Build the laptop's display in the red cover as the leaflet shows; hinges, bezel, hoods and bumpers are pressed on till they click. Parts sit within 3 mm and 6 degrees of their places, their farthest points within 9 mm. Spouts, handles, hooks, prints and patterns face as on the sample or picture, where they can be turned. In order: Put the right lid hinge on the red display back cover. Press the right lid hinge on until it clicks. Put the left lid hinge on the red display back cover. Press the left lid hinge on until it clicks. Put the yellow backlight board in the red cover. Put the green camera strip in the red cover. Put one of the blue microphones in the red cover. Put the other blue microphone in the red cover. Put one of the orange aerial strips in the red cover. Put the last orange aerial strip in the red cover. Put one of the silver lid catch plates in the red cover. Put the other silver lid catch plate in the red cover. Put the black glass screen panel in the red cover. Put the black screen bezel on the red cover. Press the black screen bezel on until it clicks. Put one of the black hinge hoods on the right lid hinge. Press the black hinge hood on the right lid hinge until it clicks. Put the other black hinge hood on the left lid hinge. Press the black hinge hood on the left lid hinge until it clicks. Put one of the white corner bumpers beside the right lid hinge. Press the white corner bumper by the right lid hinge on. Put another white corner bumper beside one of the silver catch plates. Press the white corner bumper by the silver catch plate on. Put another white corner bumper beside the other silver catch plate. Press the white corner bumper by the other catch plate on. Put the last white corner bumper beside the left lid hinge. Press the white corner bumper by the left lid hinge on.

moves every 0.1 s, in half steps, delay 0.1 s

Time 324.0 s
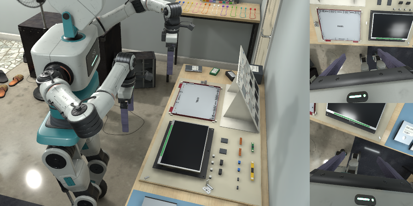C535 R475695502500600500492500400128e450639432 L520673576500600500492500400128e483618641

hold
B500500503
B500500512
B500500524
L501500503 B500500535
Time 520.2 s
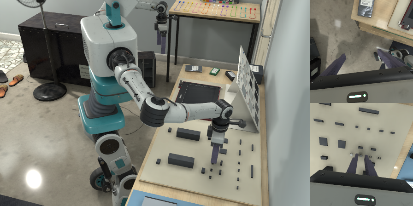C535 R566738490500600500474500403025e501651459 L512714711500600500517500402128e438640720

R499522502
R500516500
R500510500
hold
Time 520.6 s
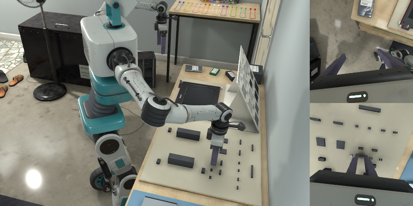C535 R566743491500600500474500404025e502651459 L512714711500600500517500402128e438640720

hold
R500500500500500500483
hold
hold
hold
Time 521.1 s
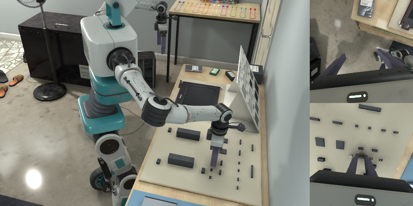C535 R566743490500600500474500404024e502651459 L512714711500600500517500402128e438640720

hold
hold
R500480500
R503458504
R504440521500504500500
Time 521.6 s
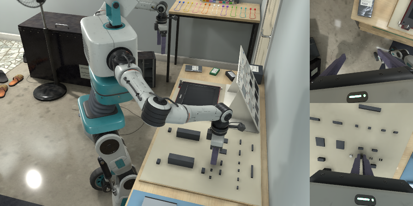C535 R566742491500600500474500404010e502651459 L512714711500600500517500402128e438640720

R508436543500508500500
R516458573500510500500
R521488597499514502500e565484532 Le498500499
R523500607499516502500e575480542
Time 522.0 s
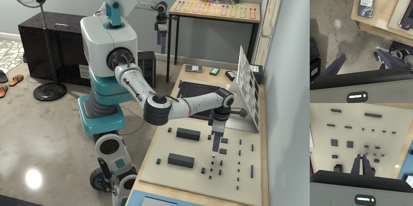C535 R568730500501600500469500405010e505650460 L512714711500600500517500402128e438640720

R524498605500518500500e572482547
R521502606502518501500e571488553
R523502607503516499500e568488559
R523500607501516498500
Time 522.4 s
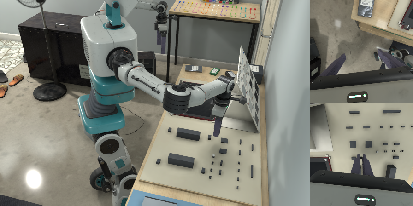C535 R573730524500600499457499410010e522646472 L512714711500600500517500402128e438640720

R523500607500516500500
R523500607502516501500
R524500605503516499500
R523500602501516498500
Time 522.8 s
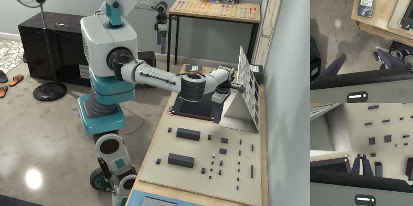C535 R578730548499600500446499416010e536645488 L512714711500600500517500402128e438640720

R520498596501516498500e540496584
R515498575501512498500e526492565
R511500550501508498500e515498543
R505500524
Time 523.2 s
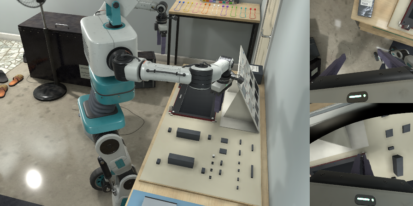C535 R582730568500600499437499423010e544644506 L512714711500600500517500402128e438640720

hold
hold
hold
B500500501
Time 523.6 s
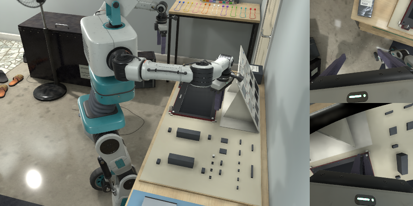C535 R582730571500600500435500424010e545644508 L512714711500600500517500402128e438640720

B500500508
B500500522
R499500502 L499500502 B500500538
R500500504 B500500551
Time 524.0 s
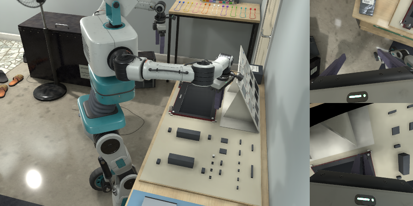C535 R583730575500600500438500422010e547644511 L509714713500600500520500402128e434640720

L497500501 B500500561
L497500501 B500500567
B500500568
B500500565
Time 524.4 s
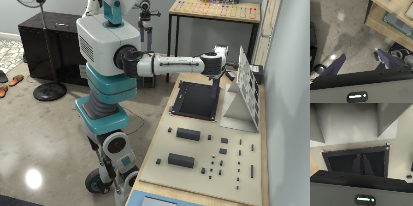C535 R582730602500600500453500412010e558644533 L484714723500600500538500407128e409640717

R500500500 B500500559
B500500550
B500500536
R501500498 L503500499 B500500521
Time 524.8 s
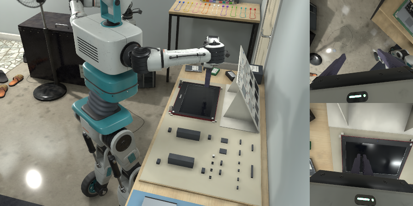C535 R576730628500600500470500405010e566644556 L457714729500600500554500416128e384640709

R502500497
L503500499
hold
L500500500
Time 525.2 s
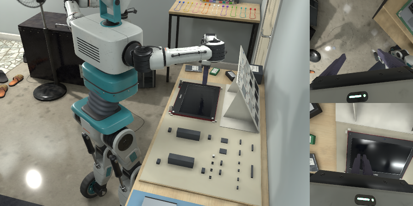C535 R574730632500600500473500404010e567644560 L452714730500600500557500418128e380640707

L500500500
hold
hold
R517500507
R539502517
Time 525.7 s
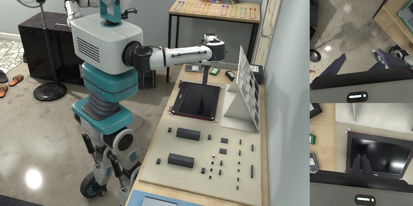C535 R574730632500600500473500404010e567644560 L452714730500600500557500418128e380640707

R561504530
R576508536
R580516533
R572528527500498500500
